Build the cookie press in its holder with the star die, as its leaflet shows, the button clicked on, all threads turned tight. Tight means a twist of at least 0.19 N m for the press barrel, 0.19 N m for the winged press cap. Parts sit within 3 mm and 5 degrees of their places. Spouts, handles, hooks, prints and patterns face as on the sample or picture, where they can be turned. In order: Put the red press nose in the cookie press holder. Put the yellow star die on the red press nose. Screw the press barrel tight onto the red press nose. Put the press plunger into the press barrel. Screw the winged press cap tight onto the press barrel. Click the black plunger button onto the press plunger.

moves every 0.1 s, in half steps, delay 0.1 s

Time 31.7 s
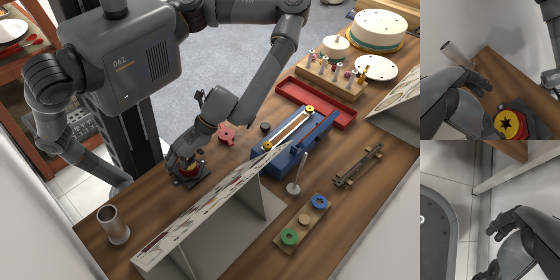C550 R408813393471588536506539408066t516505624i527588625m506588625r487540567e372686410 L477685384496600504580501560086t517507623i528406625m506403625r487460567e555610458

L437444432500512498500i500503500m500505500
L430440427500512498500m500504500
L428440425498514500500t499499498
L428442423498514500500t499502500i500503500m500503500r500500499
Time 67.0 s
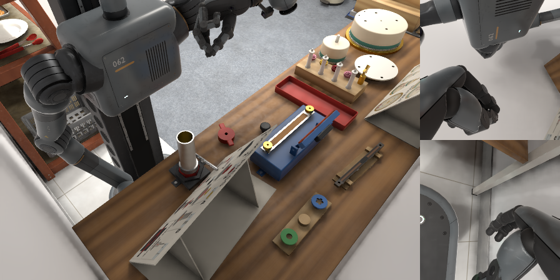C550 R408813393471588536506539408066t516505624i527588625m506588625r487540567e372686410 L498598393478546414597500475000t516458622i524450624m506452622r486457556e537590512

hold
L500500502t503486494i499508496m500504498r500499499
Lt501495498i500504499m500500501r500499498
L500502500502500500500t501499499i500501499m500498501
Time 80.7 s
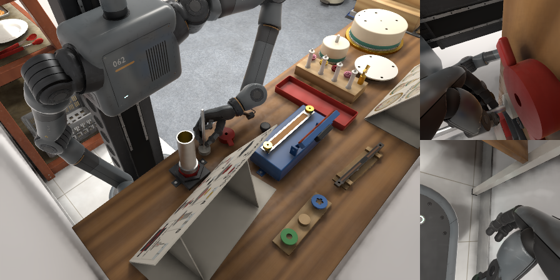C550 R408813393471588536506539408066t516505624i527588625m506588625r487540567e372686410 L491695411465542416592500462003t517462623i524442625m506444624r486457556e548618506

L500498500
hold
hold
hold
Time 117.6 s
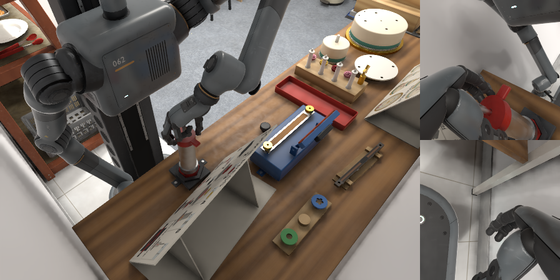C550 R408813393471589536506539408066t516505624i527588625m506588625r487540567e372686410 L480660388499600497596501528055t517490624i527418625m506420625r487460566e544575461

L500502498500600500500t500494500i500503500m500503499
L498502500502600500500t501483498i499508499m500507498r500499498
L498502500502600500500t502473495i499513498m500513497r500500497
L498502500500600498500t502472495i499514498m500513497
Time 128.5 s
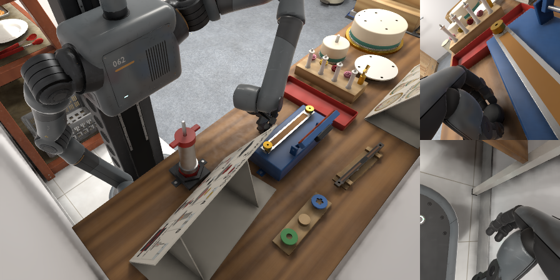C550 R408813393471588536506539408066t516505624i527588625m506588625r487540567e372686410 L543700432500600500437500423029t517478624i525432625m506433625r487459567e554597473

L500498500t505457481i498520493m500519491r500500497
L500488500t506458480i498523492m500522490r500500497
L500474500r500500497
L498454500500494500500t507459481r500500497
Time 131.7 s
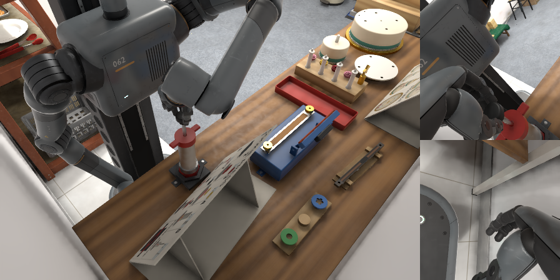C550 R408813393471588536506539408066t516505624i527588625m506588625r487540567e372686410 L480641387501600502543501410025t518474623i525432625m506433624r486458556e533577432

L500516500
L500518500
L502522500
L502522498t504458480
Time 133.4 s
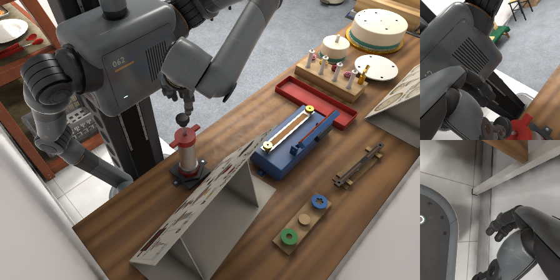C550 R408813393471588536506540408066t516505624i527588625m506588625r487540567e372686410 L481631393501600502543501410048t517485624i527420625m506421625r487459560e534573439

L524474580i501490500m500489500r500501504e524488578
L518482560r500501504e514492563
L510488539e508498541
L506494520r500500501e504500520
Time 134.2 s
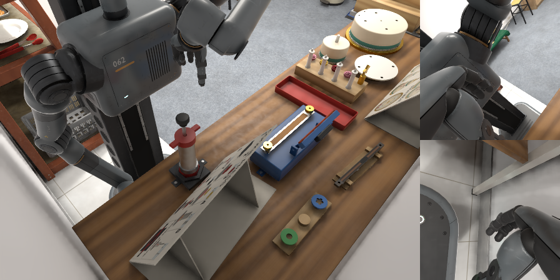C550 R408813393471588536506539408066t516505624i527588625m506588625r487540567e372686410 L487624412501600502543501410080t517502623i528405625m506405625r487460567e540571458

L501490492493488513500
L503486488488484517500
L502482484486482521500
L502482482486480523500
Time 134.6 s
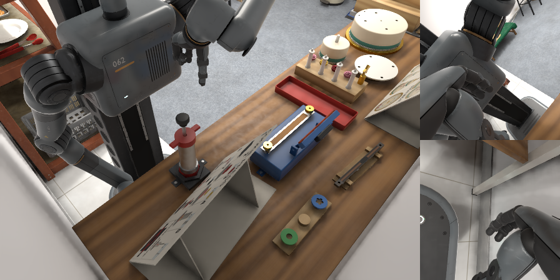C550 R408813393471588536506539408066t516505624i527588625m506588625r487540567e372686410 L487622410493600497550501413080t517502623i528405625m506405625r487460567e542572462

L502482484486482523500
L503486488490486519500
L501490492493488513500
L499496494495494507500
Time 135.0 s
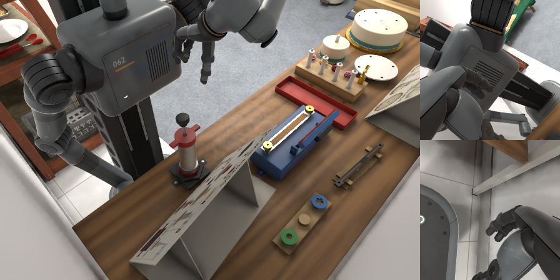C550 R408813393471588536506539408066t516505624i527588625m506588625r487540567e372686410 L487618406478596485561502421080t517502623i528405625m506405625r487460567e545576469

hold
L500500500500500500500
hold
hold
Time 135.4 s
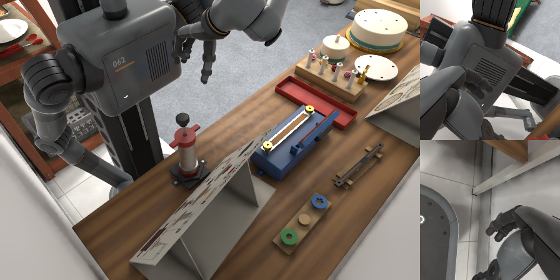C550 R408813393471588536506539408066t516505624i527588625m506588625r487540567e372686410 L487618405476595482563502422080t517502623i528405625m506405625r487460567e545576470

hold
hold
hold
hold
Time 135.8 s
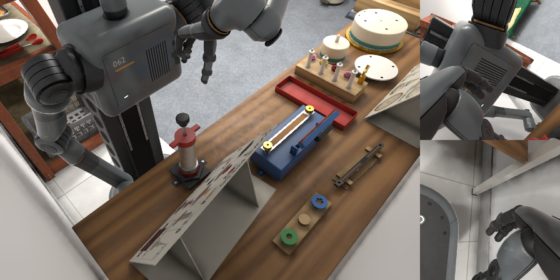C550 R408813393471588536506539408066t516505624i527588625m506588625r487540567e372686410 L487618405476595483563502422080t517502623i528405625m506405625r487460567e545576470

hold
hold
hold
hold
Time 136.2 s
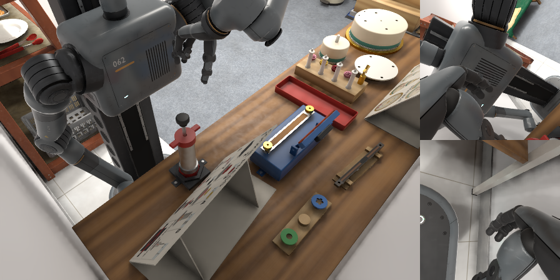C550 R408813393471588536506539408066t516505624i527588625m506588625r487540567e372686410 L487618405476595483563502422080t517502623i528405625m506405625r487460567e545576470

done
